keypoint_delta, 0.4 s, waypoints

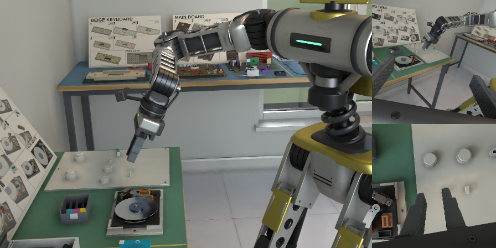R -153 451 998, -44 90 -7, -16 0 99, 24. L 310 253 618, -73 9 68, 68 3 73, 110. Base. Camera 1327, -1 35 94, 100 3 0

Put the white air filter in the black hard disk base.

R436506654515500478496500488 L500500500 B500500500
